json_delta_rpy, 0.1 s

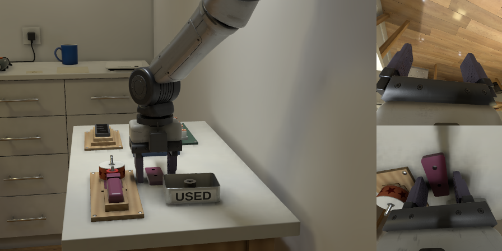R 346 -493 12, 0 0 -100, -14 -99 0, 50. L 444 -68 212, 0 0 -100, 0 100 0, 94. Camera -576 -236 344, 92 -32 -24, -33 -94 1

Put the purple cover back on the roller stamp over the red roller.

{"right": {"grip": 0.27}}
